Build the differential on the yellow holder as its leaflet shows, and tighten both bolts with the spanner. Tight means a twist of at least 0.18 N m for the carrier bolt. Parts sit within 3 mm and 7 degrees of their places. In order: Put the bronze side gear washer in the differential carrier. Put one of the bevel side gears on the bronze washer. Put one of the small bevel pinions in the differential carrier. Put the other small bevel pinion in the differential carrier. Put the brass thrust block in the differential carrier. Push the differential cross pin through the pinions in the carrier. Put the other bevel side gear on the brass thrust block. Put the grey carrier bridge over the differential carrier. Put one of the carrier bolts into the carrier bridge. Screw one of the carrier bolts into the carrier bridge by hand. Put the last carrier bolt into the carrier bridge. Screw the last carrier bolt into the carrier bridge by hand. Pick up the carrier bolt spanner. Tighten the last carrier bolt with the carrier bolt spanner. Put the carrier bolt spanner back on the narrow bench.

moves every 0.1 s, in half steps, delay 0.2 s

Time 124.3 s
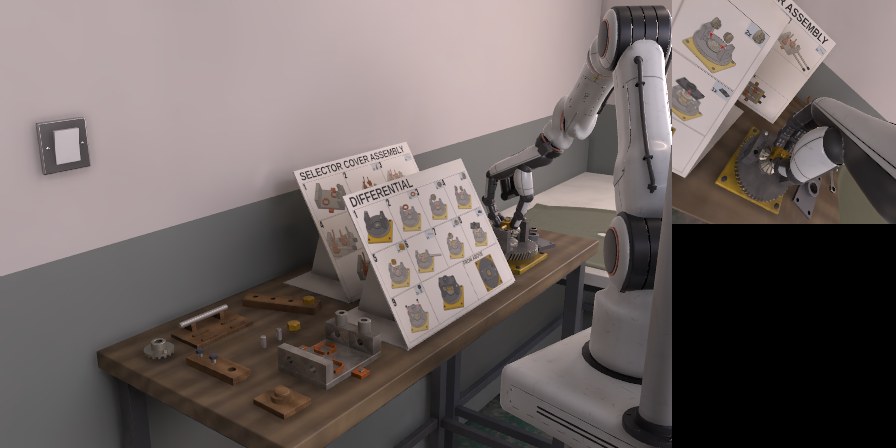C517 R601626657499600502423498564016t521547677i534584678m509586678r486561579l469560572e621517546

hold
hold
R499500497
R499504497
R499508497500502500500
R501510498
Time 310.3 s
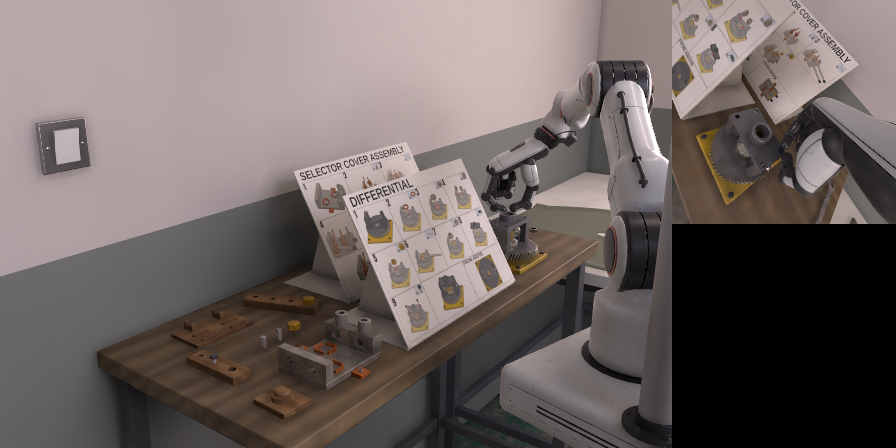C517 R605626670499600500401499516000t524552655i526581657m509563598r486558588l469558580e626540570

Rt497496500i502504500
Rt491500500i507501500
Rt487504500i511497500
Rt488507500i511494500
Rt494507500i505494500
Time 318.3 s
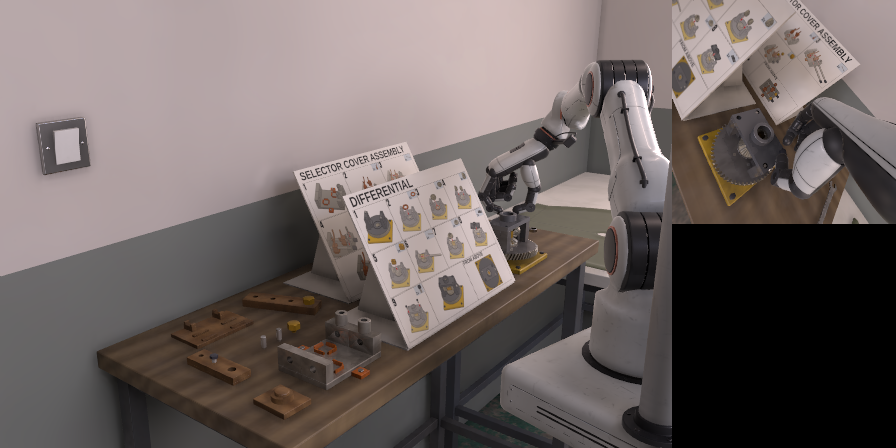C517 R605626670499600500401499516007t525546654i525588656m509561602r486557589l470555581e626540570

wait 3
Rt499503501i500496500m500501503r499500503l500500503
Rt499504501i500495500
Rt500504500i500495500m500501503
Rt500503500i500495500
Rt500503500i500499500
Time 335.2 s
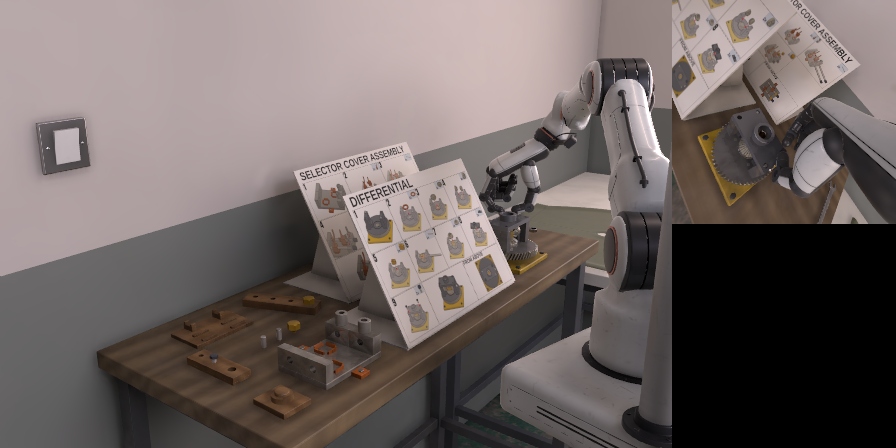C517 R605627670500600501401499517002t525550653i525585657m509562602r486557591l470556582e626539569

R499502497i501492496m500500496r500500496l501501497
R499498497m500500496r500500496l500501497
Rm500500496r499501496l500500497
Rm500500496r499501496l500501497
Rm500500496r500501496l500501497
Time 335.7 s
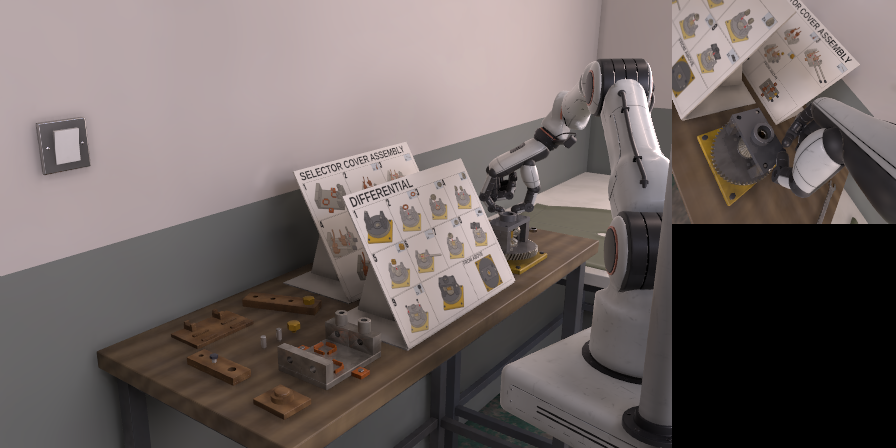C517 R605626670500600501401499517001t525550654i525584657m509562594r486557585l470558577e626539570

Rm500501497r500501497l500501497
Rt500502499i501495498m500501499r500501499l500500499
Rt500501500i500499500m500500502r500500502l500499501
Rt500499500i500501500r500499502l500499502
Rt500498500i500502500
R499498497t500497500i500503500
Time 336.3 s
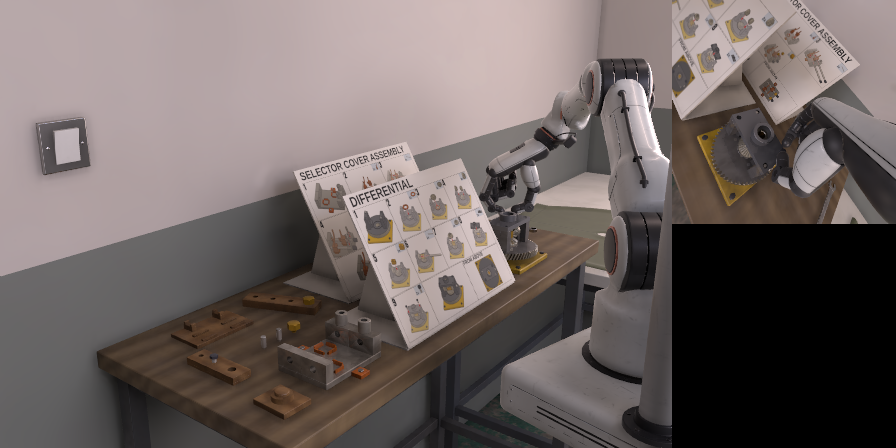C517 R605626670500600501401499517002t525550654i525584657m509562592r486558582l469558574e626539569

hold
Ri500502500m500499502r500500502l501500502
Rt500499500m500499507r500499503l501498504
Rt500499501m500500509l501498504
Ri500500499m500500508r500500503l501498504
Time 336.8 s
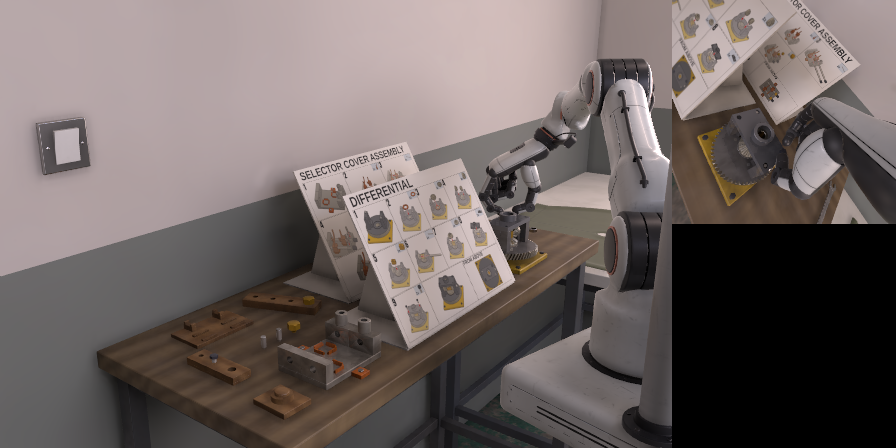C517 R605626670500600501401499516006t525547654i525588657m509561595r486557585l469557577e626539570

Rm500500505r500500503l501499504
Rt500499500r500500503
Rr500500503l500500502
Rr500500503l500501502
hold
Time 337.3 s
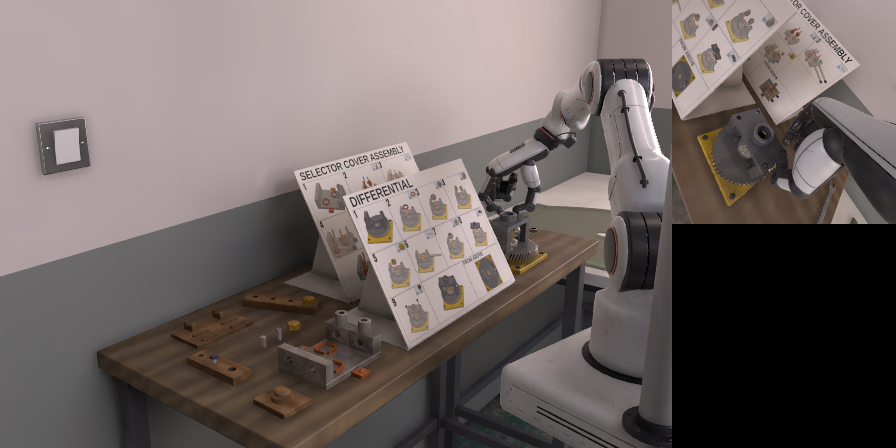C517 R605626670500600501401499516007t525546654i525588656m509561604r486557590l470555582e626539570

Rr499500502
hold
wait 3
Rt500504500i500496500m499501502r500501501
Ri500495500
Ri500495500
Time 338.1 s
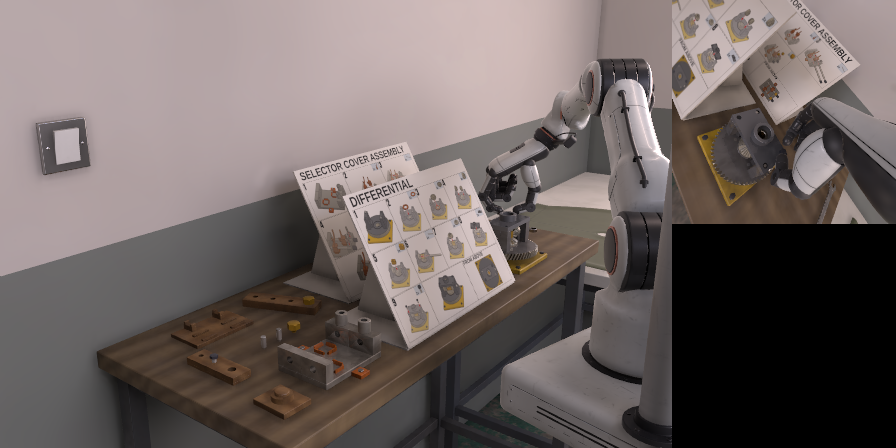C517 R605626670500600501401499516005t525548654i525586657m509562605r486557593l470556584e626539570

Rt500503501i501495500
Rt499498500i500499499
Rt500500499i501498498m500500498r500500498l500500498
Ri500497498m500499495r500500496l501500496
Ri500498499r500500496
Rm500500495r500500496l501501496
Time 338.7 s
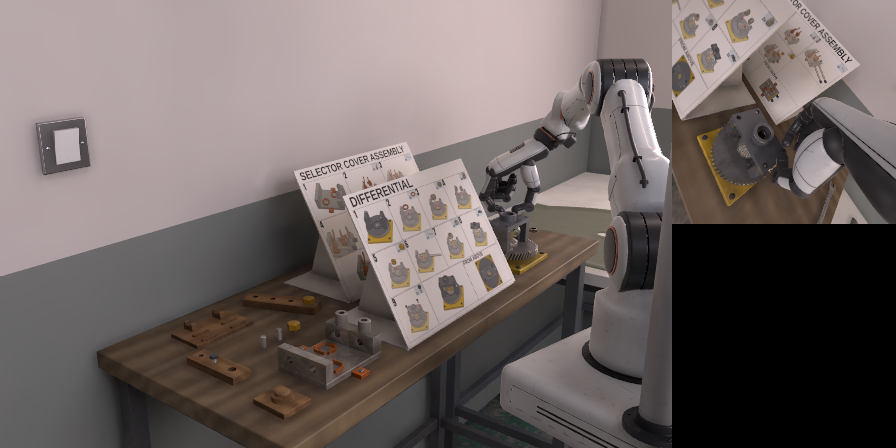C517 R604626671500600501401499517003t525549654i526584657m509562603r486557592l470556582e626539570

Rr500501497l500501497
Ri500497499m500501497r500501497
Rt500501500m500501497r500501497l500501498
Rt500502499i501497498m500500496r500501497l500501497
Ri501496498m500500496r500501496l500501497
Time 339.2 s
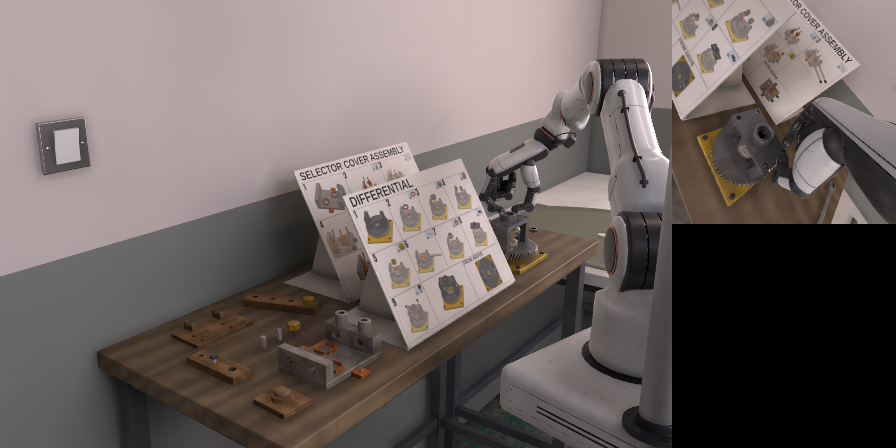C517 R604626670500600501401499517003t525549654i525584657m509562596r486558586l469558577e626539570

Rt500503498i501495497m500501496l500501497
Rt500506498i501492496r500501497
Rt501506498m500501497r499502498
Rt501507498i502491496r499502498l501500499
R499498497i502490496
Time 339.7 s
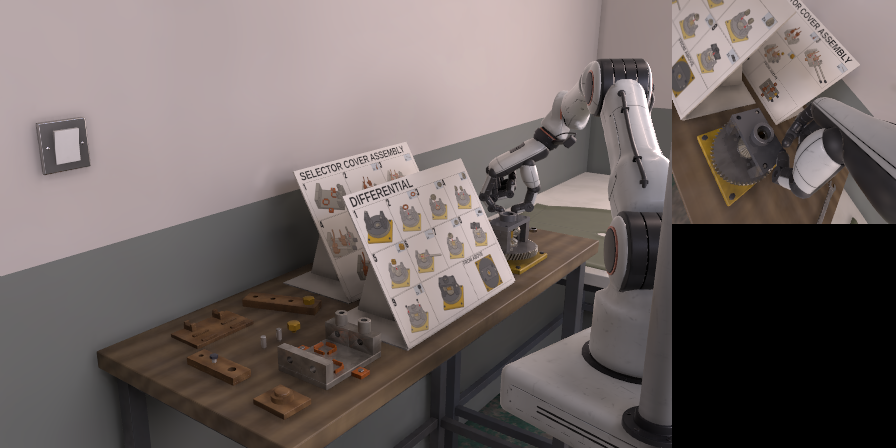C517 R604626671500600501401499517002t524550653i525584657m509563591r486560581l469559574e626539569

Rr500501498
Ri502490495m500500499l500500499
hold
hold
hold
hold
hold
hold
hold
Rr500501500
hold
Rl500501500
hold
hold
Rt500507498
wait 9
Ri502490494
hold
hold
hold
hold
hold
Rt500505498i501493496
Rt500501500i500498499r501500500l499500500
Rt500499500i500501500
Rt500498500i500502500
Rt500497500i500503500r499500500l501500500
Rt500497500i500503500
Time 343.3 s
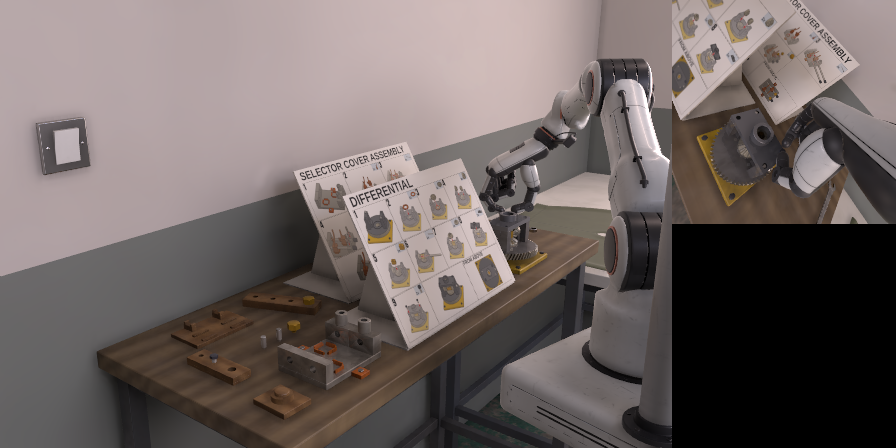C517 R604626671500600501401499517003t524550654i525584657m509564589r487562579l467560572e626539570

Rt500495500i499504500
hold
Rt500498501m500499507r500500504l501498505
Rm500497510r500497508l502497507
Rm500498511r500498505l502496506
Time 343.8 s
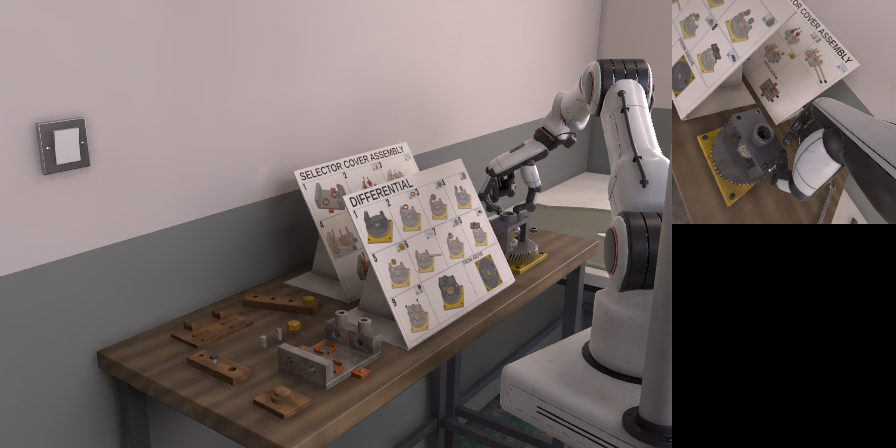C517 R604626670500600501401499516011t524544654i525589657m509563589r486562580l468560572e626539570

Rm500500507r500499503l501498504
Rm500500503r500500503
Rm500501501l501500502
Rr500499503l501500502
R499496497
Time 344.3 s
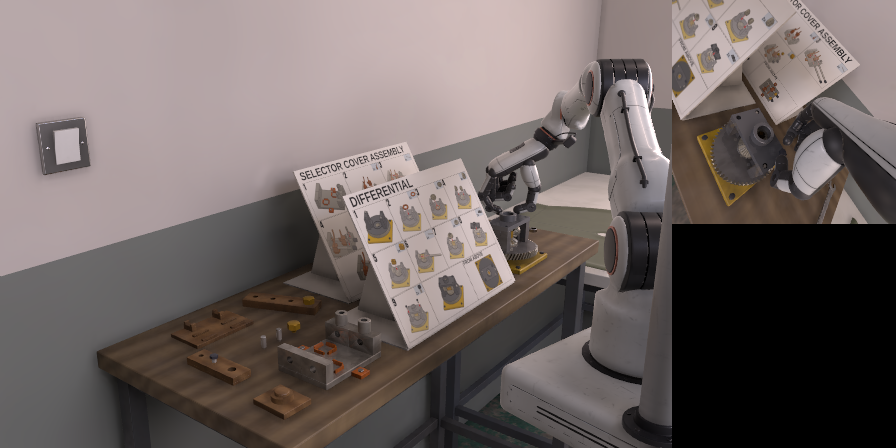C517 R604626671500600501401499516010t524544654i525590657m509561602r486559588l469556580e626539570

R499490497
R499480497m500500501r500499501
R502468501m500500502r500499502l500500502
R502462508m500500503r500499502
R502464517i500500499r500500502
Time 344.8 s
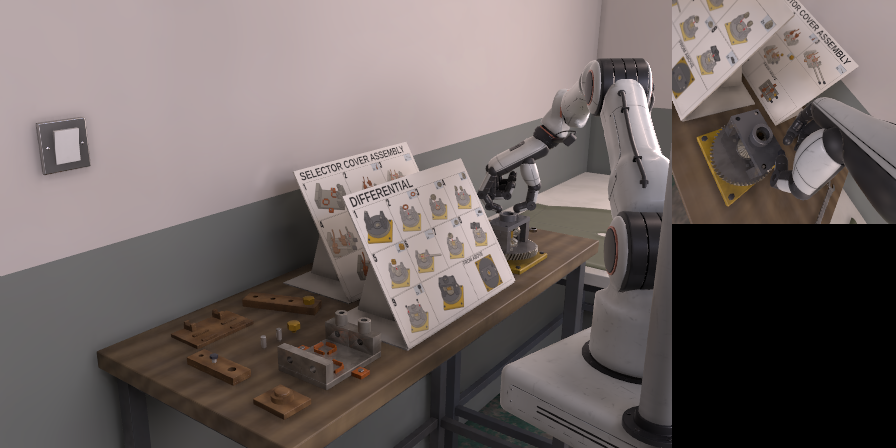C517 R604624671500600501401499516010t524544654i525590657m509561602r486558591l470555582e626539569

R504470523
R502478517
R502486508r500500501
Rl501500501
hold
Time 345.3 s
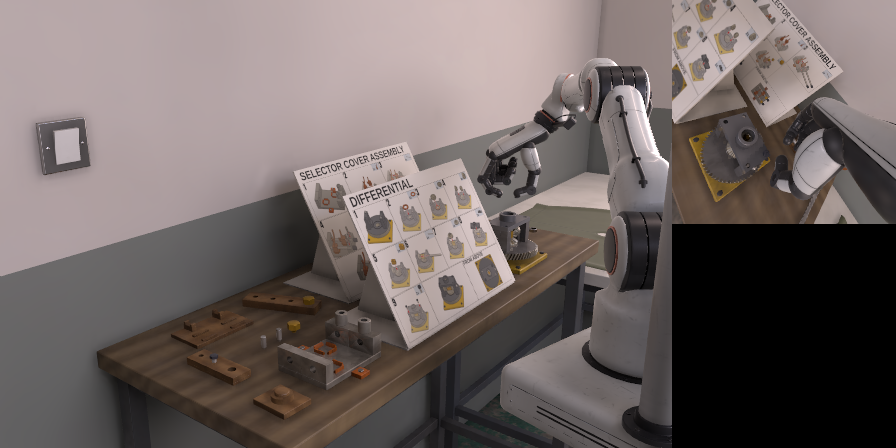C517 R605616676500600501401499516011t524544654i525590656m509561605r486557593l470555584e626544572

hold
hold
hold
R500472491
R500444484t500502499i500497499m500500499r500500499l500500499
R502416476t500501500i500499500m500500501r499500500l500500499
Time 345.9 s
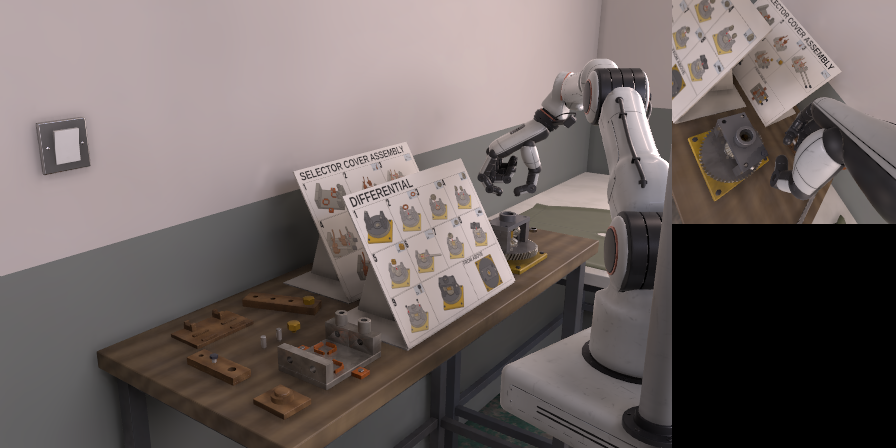C517 R605616676500600501401499516011t524544655i525590656m509561605r486557594l470555585e626543572

R502402471t500502499i500498499m500501500r500500499
R501392469t500500501i500500501m500501501r500500501l500500501
R499394468t500499500
R493394471t500501500i500498500m499500500r500500499l500500499
R483398473500502500500t500501500i500499500m500500501r500500499l501500500
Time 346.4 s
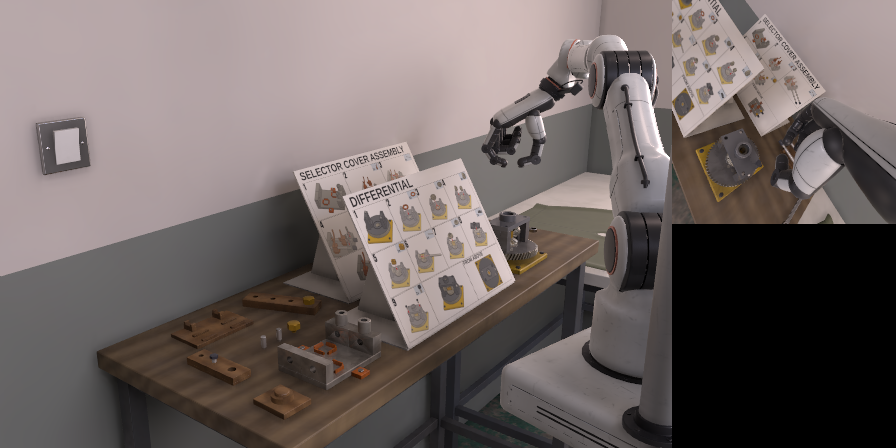C517 R606591669499600502401499516009t524545654i525589657m509562605r486557594l470555585e626533565

R454418471502506501500t500500501
R427444467505510503500r500500501l500500501
R416470457505512503500
R420486443507514504500
R423496433506516506500
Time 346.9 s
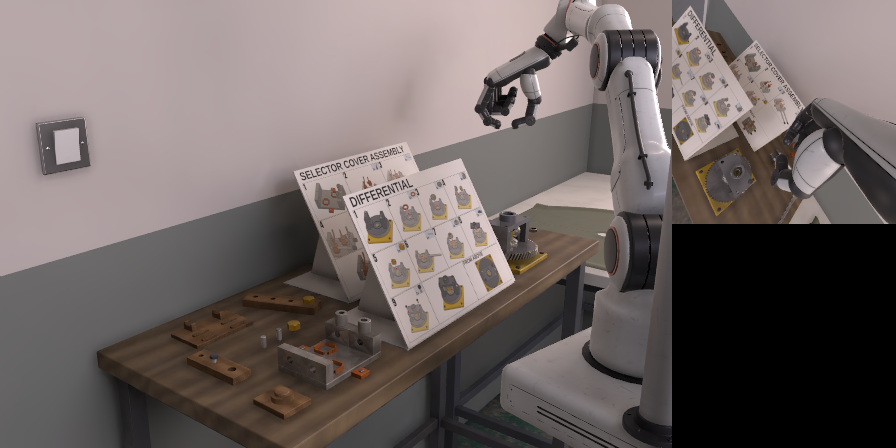C517 R594570662498600505402497522009t524545655i525588657m509562605r486557594l470555585e620521552

R418496428508516507500
R415498426508516507500
R415498426506516506500t500500499
R416498425505516507500
R416498425505516507500
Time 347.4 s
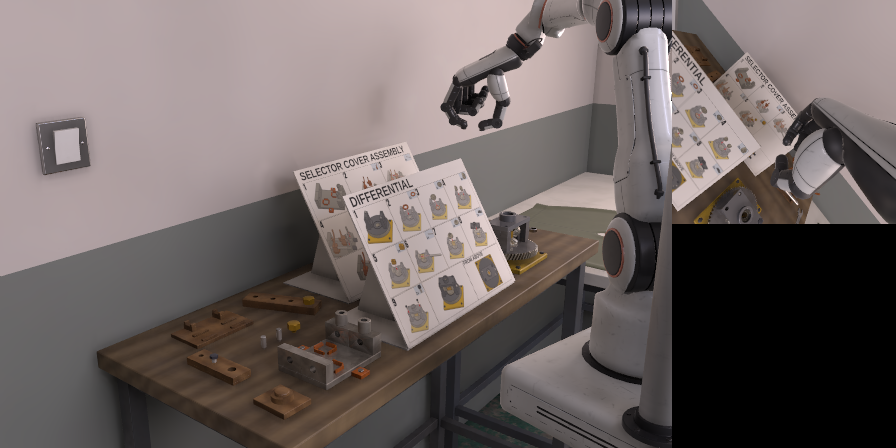C517 R572570644495599511407492536009t524545655i525588657m509562606r486557594l469555585e614507525

R419498424503516506500
R421498423501516507500
R423498424500514509500
R423498424500514509500
R421498423501514507500
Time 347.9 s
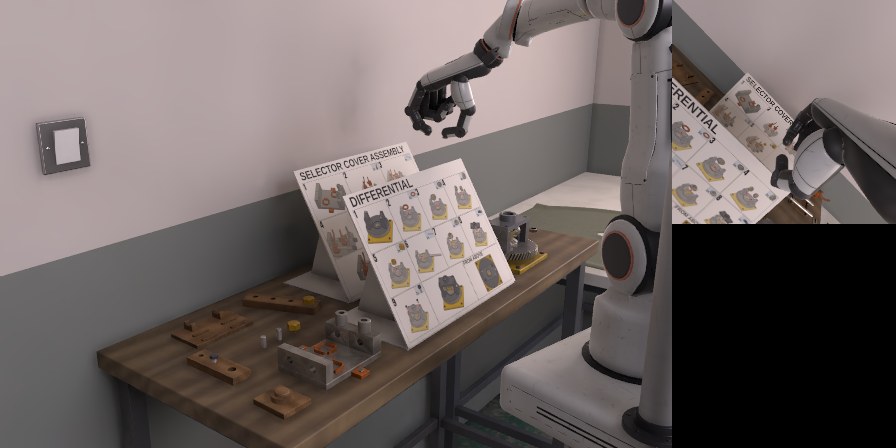C517 R549570624492599514415486550009t524545654i525588657m509562606r486557594l469555585e615503503

R423498424501514507500
R425498425501514507500
R425498425499514506500
R425498425497514505500
R424498427494514506500
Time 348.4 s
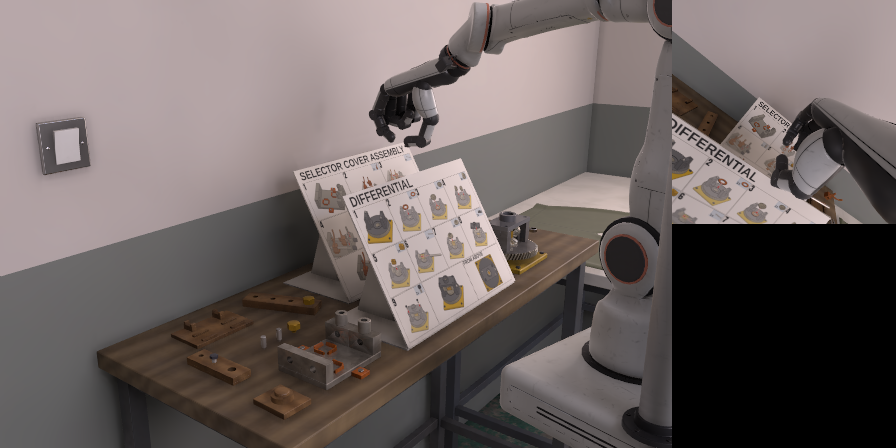C517 R527570603488598516424481562009t524545654i525588657m509562606r486557594l469555585e622503491

R421498423493514505500
R425498425494514503500
R423498424494516503500
R425500425494516503500
R423500424494514503500
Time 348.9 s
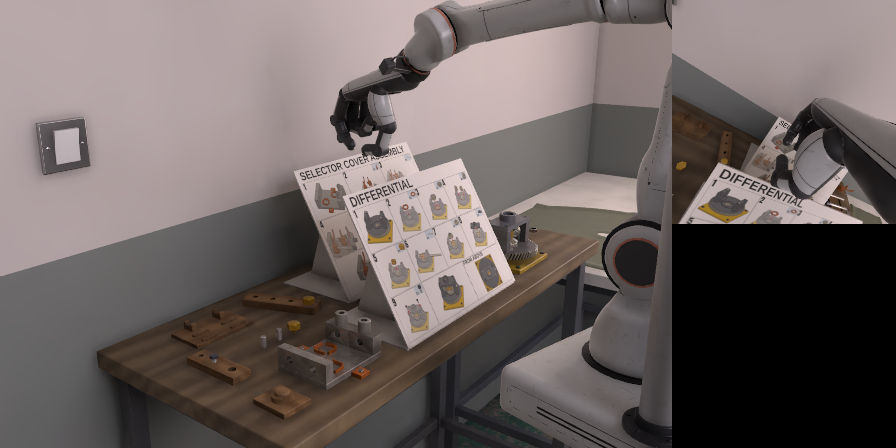C517 R506570582487598513434481573009t524545654i525588657m509562606r486557594l470555585e623503494

R426500428495514502500
R427498426494514499500
R425498425495514497500
R424500422495514497500
R425500425496514495500
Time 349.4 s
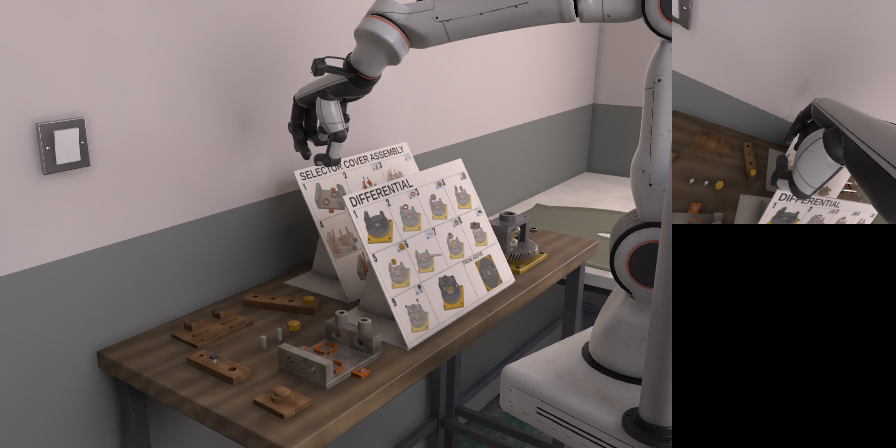C517 R485569561488599510446485583009t524545654i525588657m509562606r486557594l469555585e611503500

R425500425496514495500
R424500422493516496500
R427510426494514494500
R429522430496512495500
R440548438497508496500
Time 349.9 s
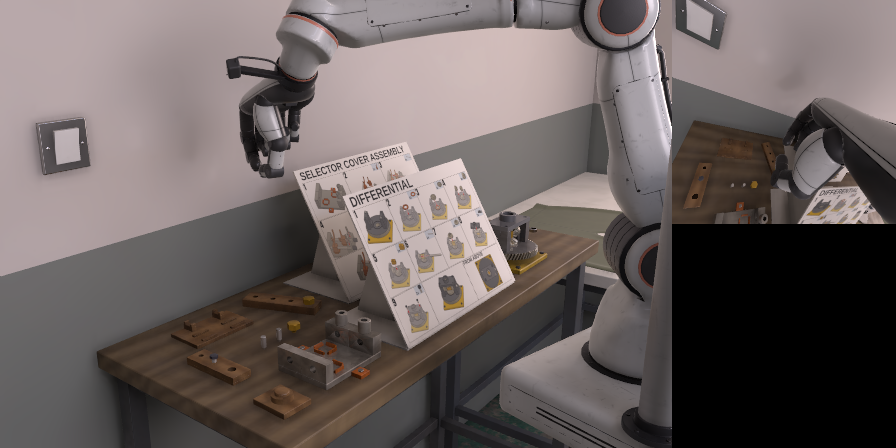C517 R464570539494600508459491591009t524545654i525588657m509562606r486557594l469555585e587508500

R461574458497504496500
R478596477
R493604492
R503608499
R506606501
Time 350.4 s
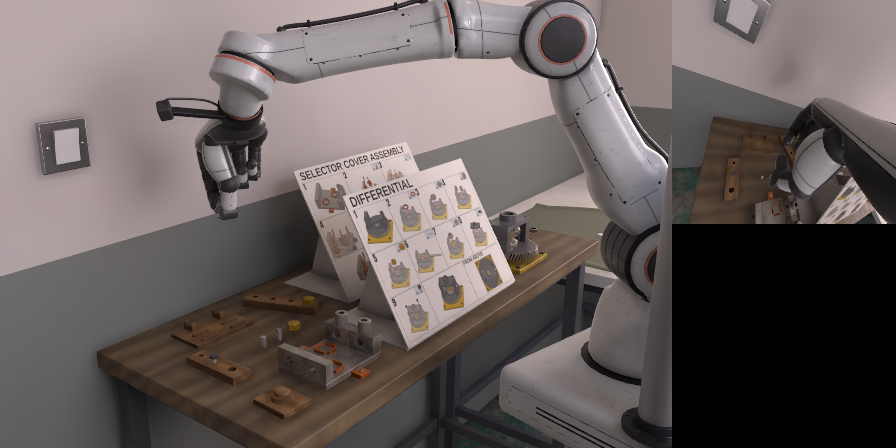C517 R451588527499600506464494593009t524545654i525588657m509562606r486557594l470555585e572515497

R505572503
R505528503
R504502502
hold
hold
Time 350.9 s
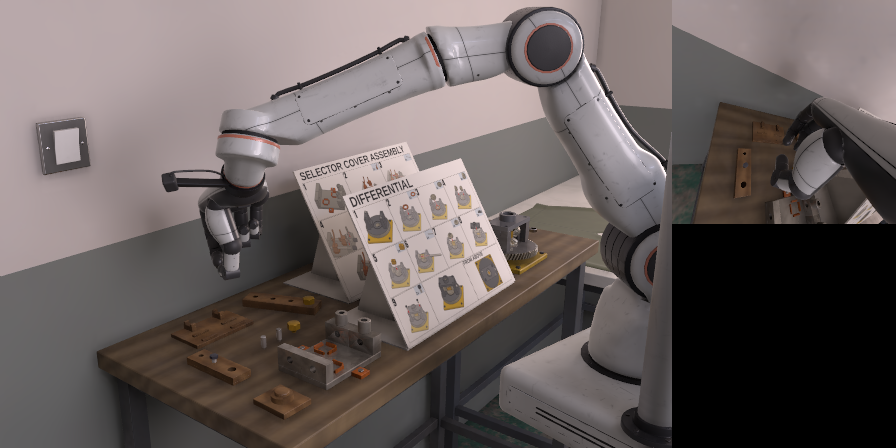C517 R452607527498600506464494593009t524545654i525588657m509562606r486557594l470555585e569516497

hold
R504498500
R507498504
hold
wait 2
R503544499
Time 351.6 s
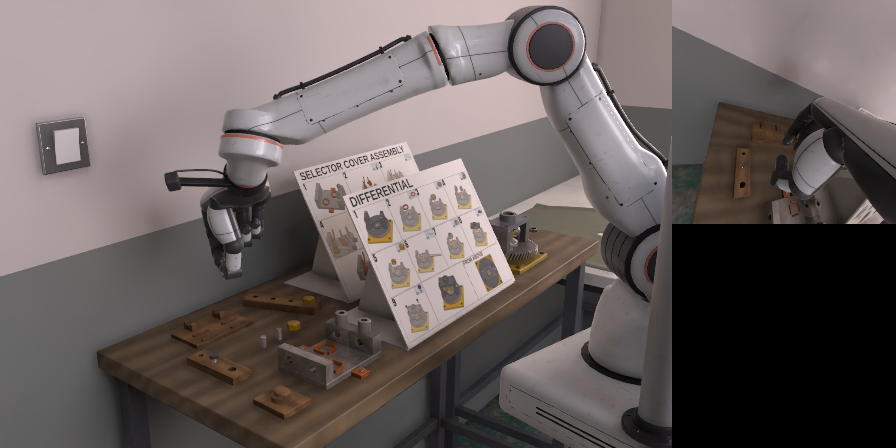C517 R452607527498600506464494593009t524545654i525588657m509562606r486557594l470555585e570516497

R504590497
R504610497
R503592499
R504568500
R503542499
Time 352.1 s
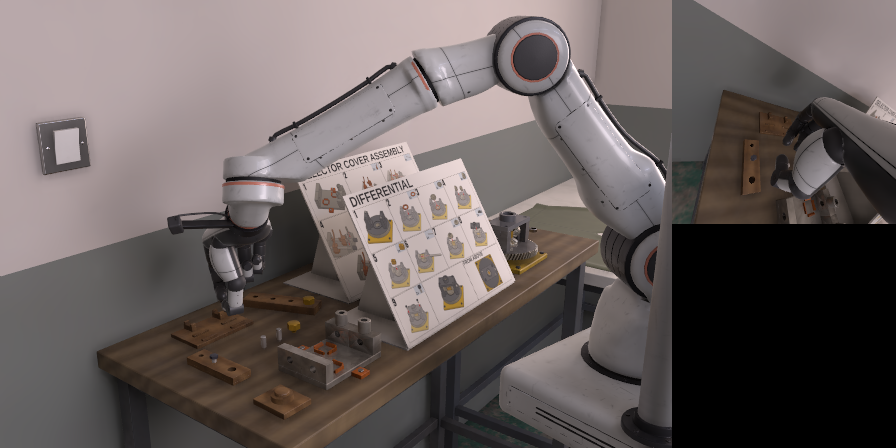C517 R452628527498600506464494593009t524545654i525588657m509562606r486557594l470555585e563521497

R503518499
hold
hold
hold
hold
R492508498
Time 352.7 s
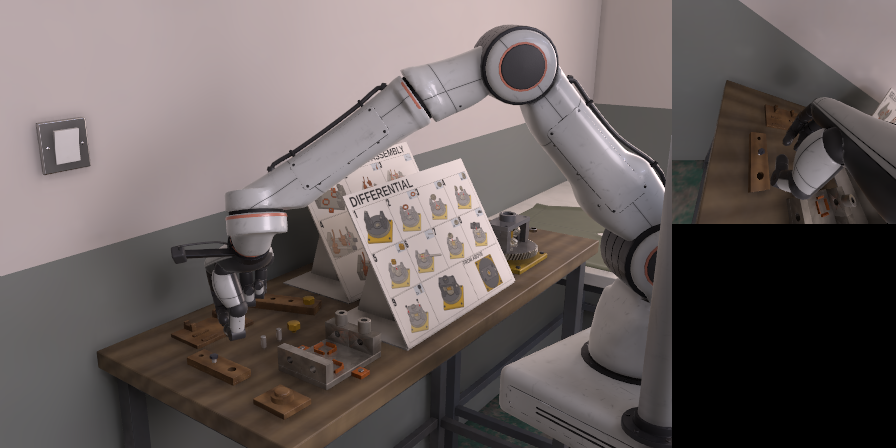C517 R452634527498600506464494593009t524545654i525588657m509562606r486557594l470555585e561522497

R482518495
R474532493500502500500
R472538494
R481540497500502500500
R494532499
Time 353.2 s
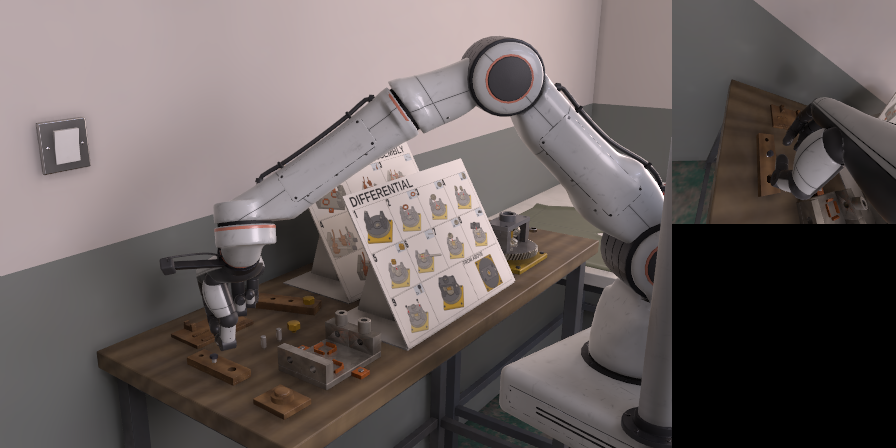C517 R447641526499600506465494593009t524545654i525588657m509562606r486557594l470555585e554528496

R501522498499500502500
R503512499
hold
R503500499
hold
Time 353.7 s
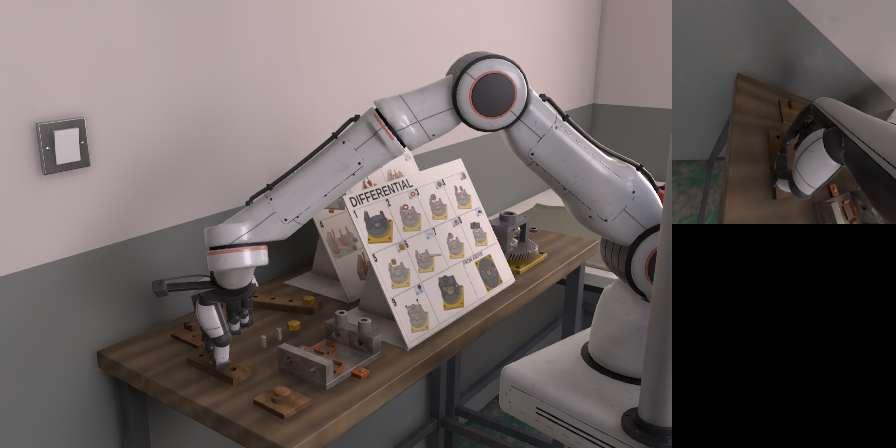C517 R445647526499600505465494594009t524545654i525588657m509562606r486557594l470555585e551531496

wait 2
R503502499
R503506499
R504510500502500501500
R504508500
R503498499t500500501
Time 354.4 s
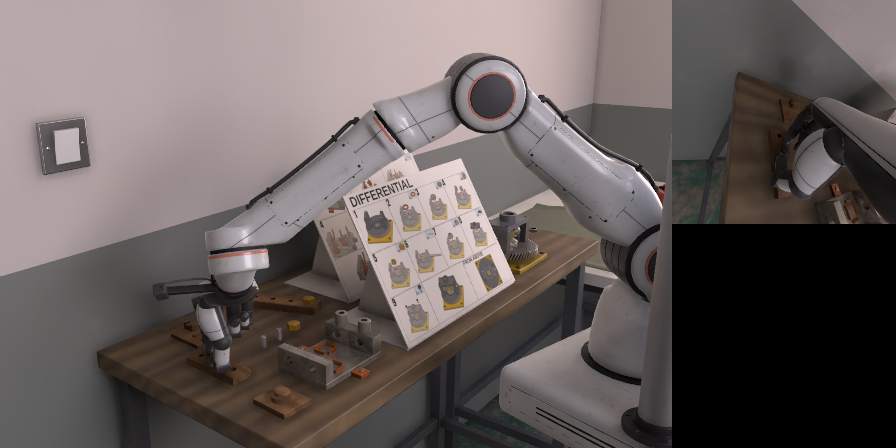C517 R445648526498600506465494594009t524545654i525588657m509562606r486557594l470555585e551532496

hold
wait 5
Rt500502501i500497500
Rt500504500i501494499
Rt500504500i501494500
Rt500504500i501495500
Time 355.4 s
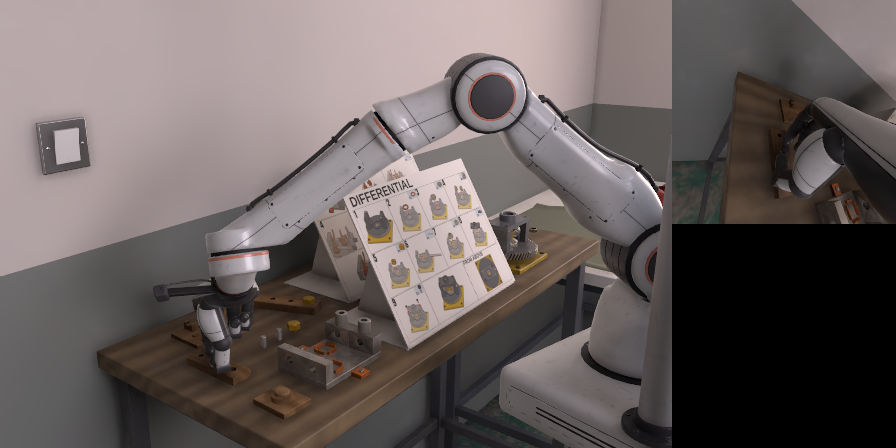C517 R445648525498600506465494594007t524546655i525587657m509562606r486557594l470555585e551532496

Ri500495500
Rt500498500i500499500
Rt500500499i500498499m500500499r500500499l501500499
Rt501502498i501496498m500500496r500500496l501501496
Rt501504498i501496498m500499495
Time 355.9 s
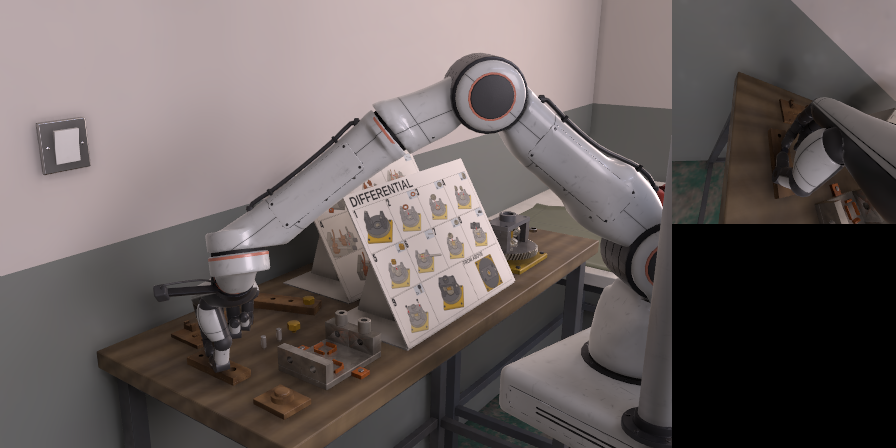C517 R445648525498600506465494594001t524549655i526581657m509562606r486557594l470555585e551532496

Rt501505498i501495498m500500495r500500496l501501496
Rm500500495r500500496l501501496
Rt500505499m500500496r500500496
Rm500500496r500501496l500501497
Rm500500496r500501496l500500497
